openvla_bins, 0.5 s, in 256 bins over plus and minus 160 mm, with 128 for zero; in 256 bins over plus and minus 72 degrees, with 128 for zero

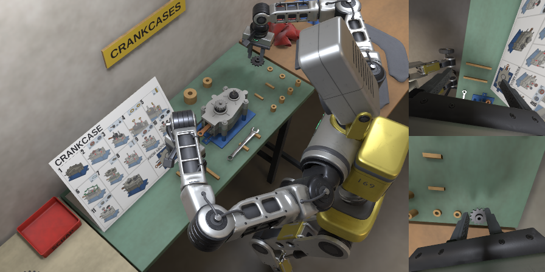R 201 -314 1679, 0 56 83, -92 -32 22, 35. L -53 82 1258, 0 56 83, -75 -54 37, 110. Base. Camera 1282, 0 -56 -83

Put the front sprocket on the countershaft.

139 115 152 128 130 131 82 128 128 128 128 128 128 255 128 128 128
